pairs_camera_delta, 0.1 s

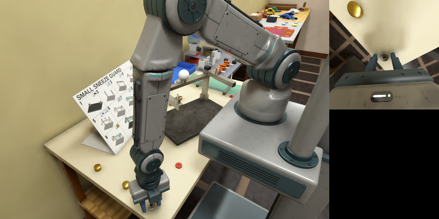R -43 303 642, 1 83 56, 90 -25 35, 40. Base. Camera 630, -2 -83 -56

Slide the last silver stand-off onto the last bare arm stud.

position x=+0 y=+3 z=+2 rotation rx=+0.0 ry=+0.0 rz=+0.1
